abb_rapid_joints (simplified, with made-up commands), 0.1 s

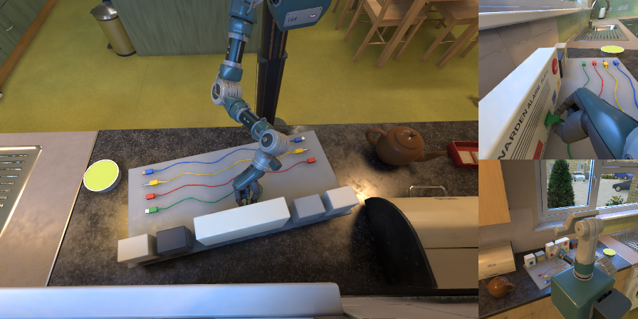R joints 31 25 -22 85 -14 -86 124, 665 -329 66, 66 -3 -75, -11 -99 -6, 1, tips 11 37 123, 15 62 126, 6 45 63, -10 43 56, -22 41 51. Torso joints 801. Base. Camera 850 -386 769, -45 9 -89, 23 97 -3
MoveAbsJ [31.5,25.1,-22.3,84.8,-14.0,-86.5,124.3], v10, fine, tool0;
g_MoveTo 1.3;
Set_thumb [11.3,36.9,123.0];
Set_index [15.2,61.8,125.9];
Set_middle [6.5,44.7,62.6];
Set_ring [-10.3,42.9,56.3];
Set_little [-21.7,41.5,51.3];
Set_torso [800.9];
Set_base [0.0,0.0,0.0];

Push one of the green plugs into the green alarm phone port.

MoveAbsJ [31.2,25.7,-22.8,85.2,-13.9,-84.8,123.4], v50, fine, tool0;
g_MoveTo 0.0;
Set_thumb [19.3,66.7,109.5];
Set_index [22.5,28.0,109.5];
Set_middle [6.4,44.8,62.5];
Set_ring [-10.6,42.2,56.0];
Set_little [-22.0,41.4,51.8];
